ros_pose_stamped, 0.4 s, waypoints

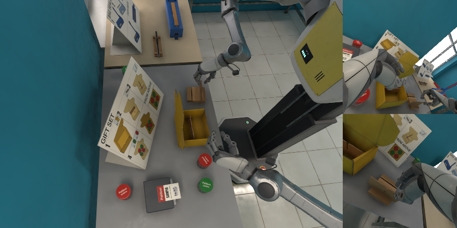R 428 -187 891, 6 0 -100, 100 -7 6, 16, tips 16 34 134, 26 66 135, 7 67 135, -11 43 71. L 465 170 1040, 0 -97 -26, -100 0 0, 16, tips 16 -34 134, 26 -66 135, 6 -67 135, -11 -44 71. Base. Camera 708 416 1734, -10 -45 -89, -99 12 5
right_pose: {position: {x: 0.4281, y: -0.1872, z: 0.8914}, orientation: {x: 0.732, y: 0.681, z: 0.024, w: 0.019}}
right_gripper: {position: 0.0161}
right_thumb: {thumb_x: 0.0159, thumb_y: 0.0342, thumb_z: 0.1339}
right_index: {index_x: 0.0258, index_y: 0.0665, index_z: 0.1350}
right_middle: {middle_x: 0.0070, middle_y: 0.0666, middle_z: 0.1349}
right_ring: {ring_x: -0.0107, ring_y: 0.0432, ring_z: 0.0708}
left_pose: {position: {x: 0.4650, y: 0.1702, z: 1.0399}, orientation: {x: 0.560, y: -0.561, z: 0.431, w: 0.431}}
left_gripper: {position: 0.0163}
left_thumb: {thumb_x: 0.0158, thumb_y: -0.0341, thumb_z: 0.1343}
left_index: {index_x: 0.0259, index_y: -0.0665, index_z: 0.1351}
left_middle: {middle_x: 0.0063, middle_y: -0.0668, middle_z: 0.1350}
left_ring: {ring_x: -0.0109, ring_y: -0.0436, ring_z: 0.0711}
base: {forward: 0.0000, left: 0.0000, turn_left: 0.000}

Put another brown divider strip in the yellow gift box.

right_pose: {position: {x: 0.4270, y: -0.1865, z: 0.8577}, orientation: {x: 0.734, y: 0.678, z: 0.013, w: 0.023}}
right_thumb: {thumb_x: 0.0162, thumb_y: 0.0342, thumb_z: 0.1339}
right_ring: {ring_x: -0.0108, ring_y: 0.0431, ring_z: 0.0709}
left_thumb: {thumb_x: 0.0159, thumb_y: -0.0340, thumb_z: 0.1340}
left_index: {index_x: 0.0259, index_y: -0.0664, index_z: 0.1351}
left_middle: {middle_x: 0.0063, middle_y: -0.0670, middle_z: 0.1351}
left_ring: {ring_x: -0.0102, ring_y: -0.0436, ring_z: 0.0708}
base: {forward: 0.0000, left: -0.0001, turn_left: 0.000}
